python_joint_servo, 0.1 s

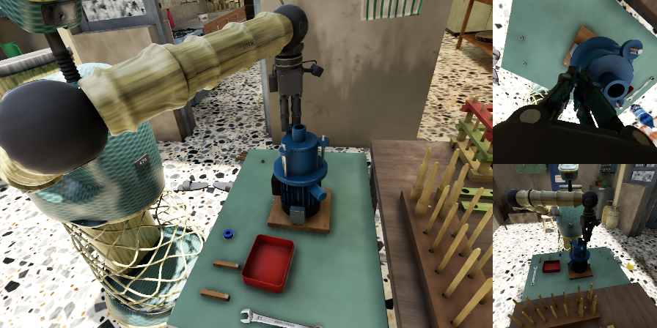R joints 116 16 85 93 -65 -91 -127, 678 124 265, 0 -1 -100, 39 -92 1, 8. Torso joints 446. Camera 891 -493 597, -42 71 -57, 89 43 -13
arm.servo_j([2.022, 0.282, 1.480, 1.624, -1.136, -1.596, -2.219])
arm.gripper.move(0.008)
torso.move(0.446)

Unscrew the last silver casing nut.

arm.servo_j([2.011, 0.281, 1.494, 1.622, -1.146, -1.607, -2.345])
arm.gripper.move(0.000)
